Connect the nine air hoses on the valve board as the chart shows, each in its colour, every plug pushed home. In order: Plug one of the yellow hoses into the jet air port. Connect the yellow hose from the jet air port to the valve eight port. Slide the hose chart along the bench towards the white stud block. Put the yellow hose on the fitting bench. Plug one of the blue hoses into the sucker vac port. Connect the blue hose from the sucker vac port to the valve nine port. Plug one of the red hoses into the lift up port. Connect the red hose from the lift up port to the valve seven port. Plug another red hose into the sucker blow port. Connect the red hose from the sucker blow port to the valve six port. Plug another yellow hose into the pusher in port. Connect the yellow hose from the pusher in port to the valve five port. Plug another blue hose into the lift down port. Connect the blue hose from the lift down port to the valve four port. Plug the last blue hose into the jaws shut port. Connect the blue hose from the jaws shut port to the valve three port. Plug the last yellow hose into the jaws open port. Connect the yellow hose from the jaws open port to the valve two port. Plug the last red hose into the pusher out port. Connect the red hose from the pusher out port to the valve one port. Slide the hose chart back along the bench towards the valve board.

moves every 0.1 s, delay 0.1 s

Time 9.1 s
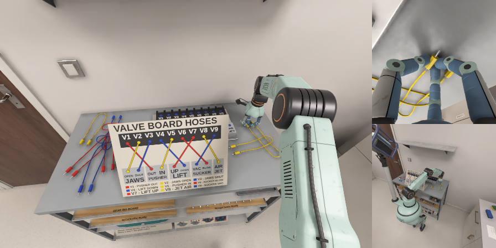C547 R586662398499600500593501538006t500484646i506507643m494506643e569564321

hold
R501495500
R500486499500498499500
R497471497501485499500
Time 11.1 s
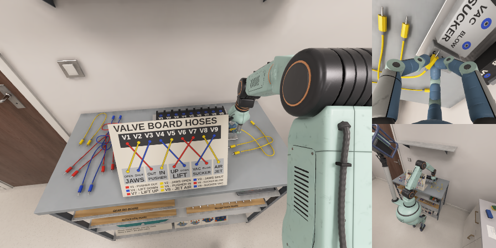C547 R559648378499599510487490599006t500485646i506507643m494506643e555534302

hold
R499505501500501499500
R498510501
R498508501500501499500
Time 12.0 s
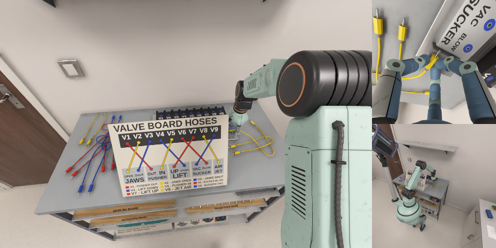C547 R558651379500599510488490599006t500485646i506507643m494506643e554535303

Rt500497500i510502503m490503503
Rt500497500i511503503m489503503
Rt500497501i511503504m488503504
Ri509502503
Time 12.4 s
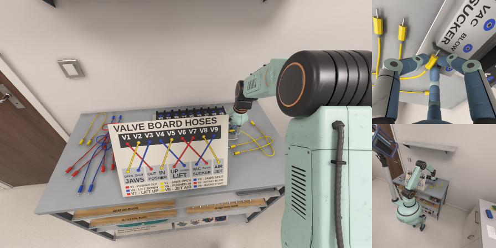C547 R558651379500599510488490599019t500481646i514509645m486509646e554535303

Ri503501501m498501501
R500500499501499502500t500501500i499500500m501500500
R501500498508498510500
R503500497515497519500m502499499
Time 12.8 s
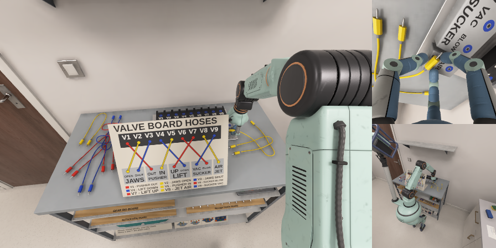C547 R558651379497599512487488598025t500480647i518510647m482510647e554535303

R506501496517495523500
R507502496516493523500
R506503498516491524500
R505503498516490525500
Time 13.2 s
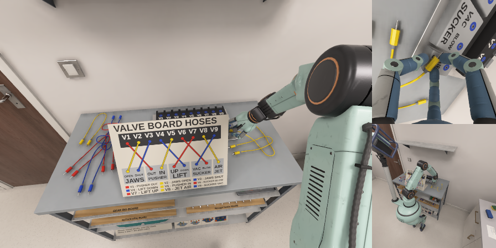C547 R559651378464588533488461591022t500481647i517510647m485510646e563532299

R505503499516488525500
R505503499517486524500m498499501
R505505498516484523500
R504505498515483522500
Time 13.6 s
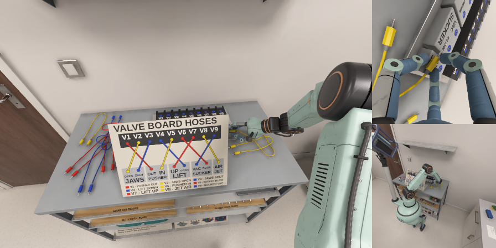C547 R560651377431560540490437577022t500481647i517510647m484510646e576541305

R503506498515481522500m498499501
R502506498515481520500
R502505498510487513500m498499501
hold
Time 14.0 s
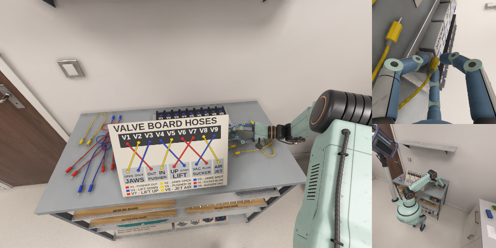C547 R560652376409530529493420560022t500481647i517510647m484511647e588562313

hold
R499501499m498497500
hold
hold
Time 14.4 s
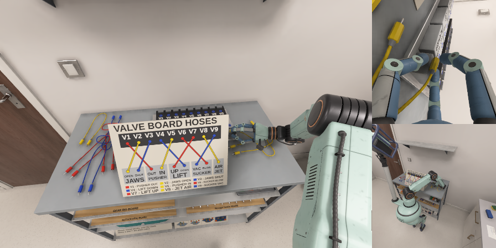C547 R560652376408527528494419559023t500481647i517510647m483511647e590566314

Rm498496500
hold
Rt500506500i495497500m504494500
Rm505495500
Rt500506500m505495499
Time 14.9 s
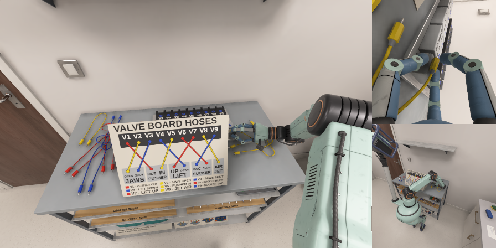C547 R560652376408527528494419559022t500482647i516509647m484511647e590566314

Rt500506500i495497500m506495499
Rt500506500i495497500m506495499
Rt500502499i497498498m503496498
Rt500505496i492495495m507493495
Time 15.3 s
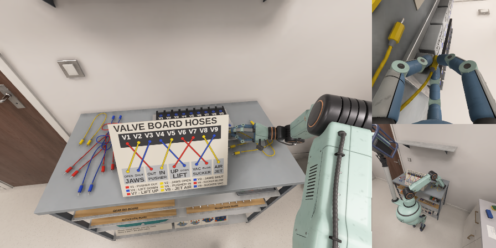C547 R560652376408527527494419559011t500488648i512507648m489509648e590566314

Rt500509494i487492491m512490491
Rt500508495i489494493m510492493
Rt500509495i488494493m511492493
Rt500510495i487493493m512491493
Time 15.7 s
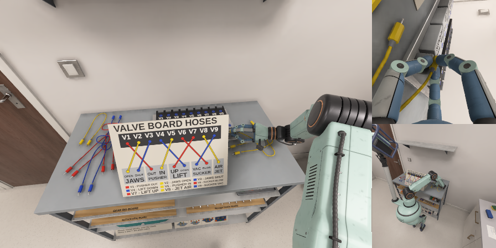C547 R560652376408527527494419559008t500489646i511506646m490508647e590566314

Ri487493492m513490492
Rt500510495
R500497500498498498500
R500488499493493493500
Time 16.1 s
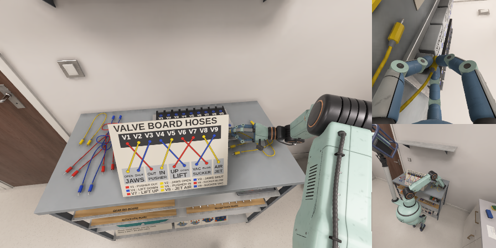C547 R560652376408528527493420559008t500489646i511506646m490508647e590566314

R500480499488489487500t500508496i490495494m510493494
R499480500485486482500
R498483501484485478500t500509496i489494494m512492493
R498484502486485475500t500510495i487493493m513491492
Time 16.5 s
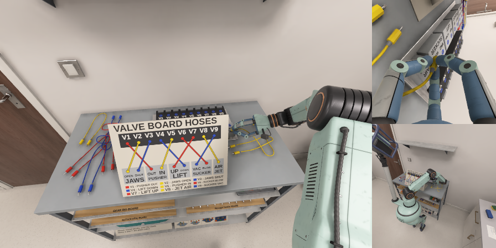C547 R560646375413549504467436569008t500489646i511506646m489508647e585559313

R497485504489487473500
R496486506492488471500
R494487509496489470500
R493491511500489469500t500511494m514492492
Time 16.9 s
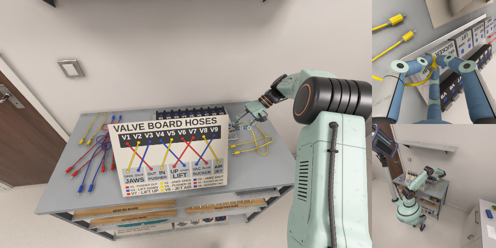C547 R560640376441579481434467567008t500489646i510506646m489507647e574553314

R493495513504490469500
R493499514508491470500
R493503513512491471500
R493505512517491473500
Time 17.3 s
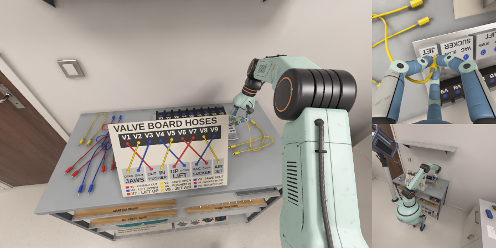C547 R559639382484597482417496555008t500489646i510506646m489508647e561548313

R493507511520490475500
R495509509523490478500
R495510507522490484500
R496506503513493492500
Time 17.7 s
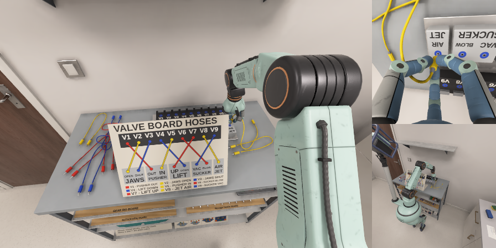C547 R558643387518598512411511545008t500489646i510506646m489508647e550538306

hold
R500502500501500499500t500508496i490494494m511492494
Rt500507497i491495495m509493495
hold
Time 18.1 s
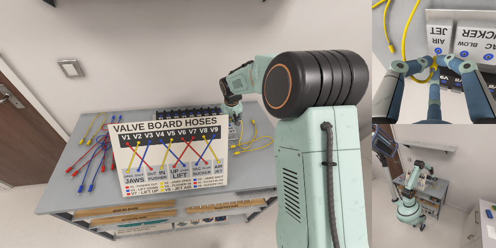C547 R557644388522595520410512542008t500489646i511506646m489508647e548535303

Rm510493494
hold
R500502499499499502500
R501504499498499504500
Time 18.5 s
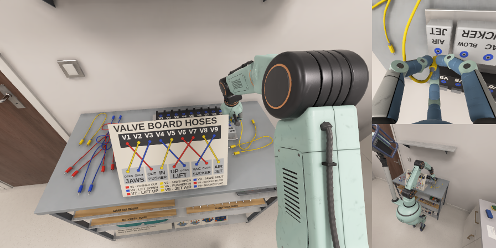C547 R557644388522595520410512542008t500489647i511506646m489507647e548535303

R501505499
R501504500
R500504500
R500504500
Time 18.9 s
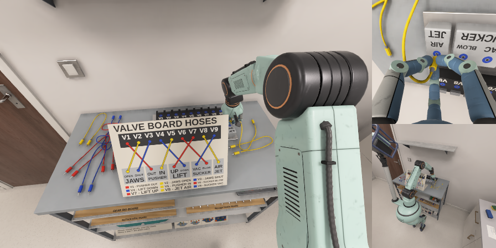C547 R557646388519596519409510541008t500489647i511506646m489507647e549536304

R500504500
R500504500
Rt500509496i490494494m511493494
Rt500510495i488493493m512492493
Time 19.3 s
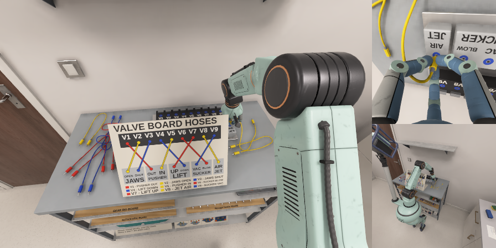C547 R557647388519596519409510541008t500489647i510506646m489507646e549537305

Rt500511494i487493492m514491492
hold
Rt500515492i482490488m518488488
Rt500521487i474485480m527484480
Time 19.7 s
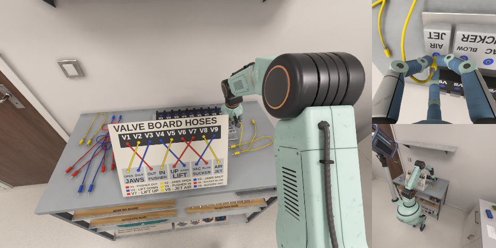C547 R557647388519596519409510541007t500489646i510505646m489507646e549537305

R500503500t500522486i473485479m528483478
R500505500
R500507500
R500510500
R500510500
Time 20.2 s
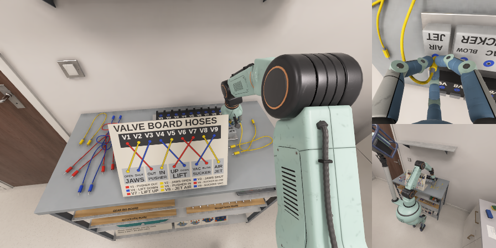C547 R557648388519596519409510541006t500490646i509505645m490507646e548537305

R500512500
R500513500
hold
R500507500
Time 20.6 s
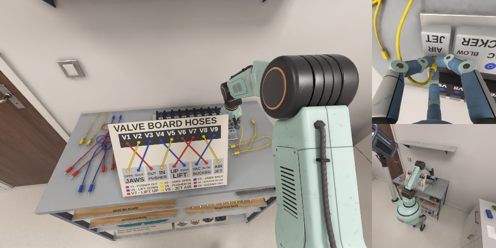C547 R557650388519596519409510541006t500490646i509505645m489507646e548538306

R500504499
R500501499
hold
hold
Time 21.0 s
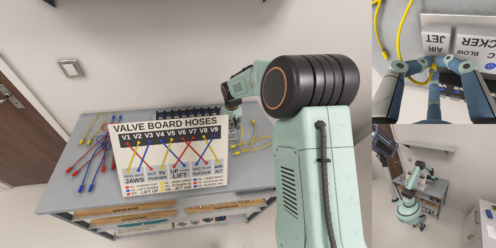C547 R557650388519596519409510541006t500490646i509505645m489507646e548538305

Rt500515492i482490488m519488487
R500500499t500504499i496497498m505497498
Rt500498500i501501500m499501500
R500499500t500496500i503502500m497502500
R500495500t500493499i506503499m495503499
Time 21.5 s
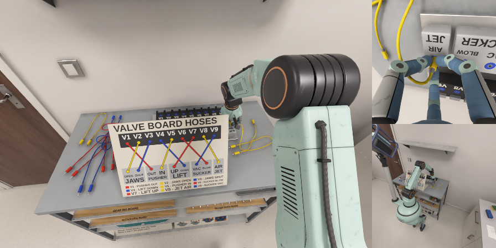C547 R557649388519596519409510541010t500488646i510506646m487508647e549538305

R500490500t500479500i518510500m484509499
R500482499t500481500i517510501m484509500
R500475500499500500500t500487500m488506500
R500466500497501502500t500496500i506503501
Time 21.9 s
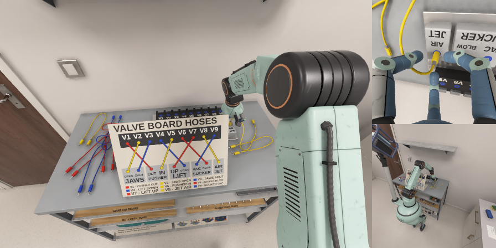C547 R557644388519596519409510541044t500469646i525515646m474516646e549536304

R501459501493502505500m499500500
R502456501488501511500
R501460502486499516500
R501475501490498512500
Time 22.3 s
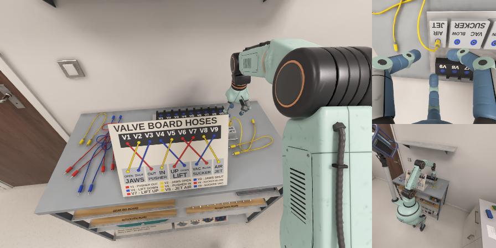C547 R558626388508599506409505542050t500467646i529516647m471516646e551533302

hold
R499499500
hold
R502502501500502501500t500505500i495497500m505498500
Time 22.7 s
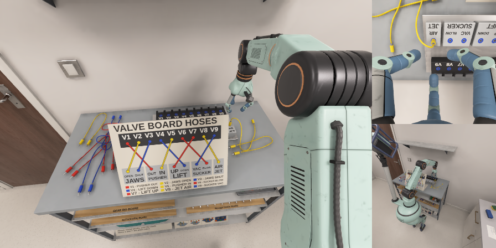C547 R557622388501600500408500540050t500467646i529516647m471516646e554535304

R511506504500512501500t500502500i498499500m502499500
R520510508499522500500t500506498i491495497m508495497
R522511509499530500500t500504500i495498500m504498500
R519511508500533500500
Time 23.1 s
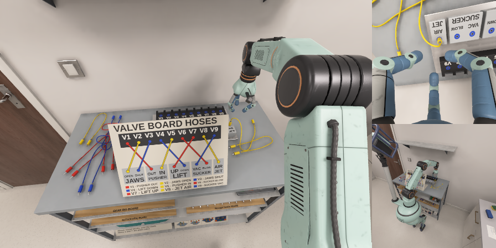C547 R563625390500600499420500560039t500472645i523513646m476514645e556538306

R519510507501534500500i498499501m501499501
R518509507501534500500t500503501i497498501m503498501
R518509507500534500500t500504500i498498500
R518510507500534500500t500504499i495497498m505497499
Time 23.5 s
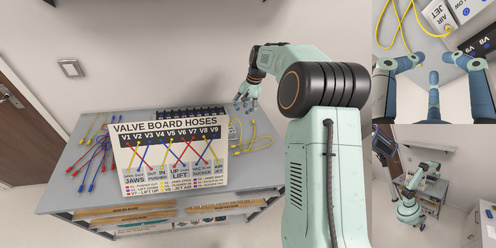C547 R571629393500600500460500592033t500475647i520512647m479512646e559542309

R518510508500534500500t500510496i486492494m513493494
R518511507500534500500t500503499i496498498m504498498
R517512507500534500500t500506498i493496497m507496497
R517512507501535500500t500495502i508504503m494504503
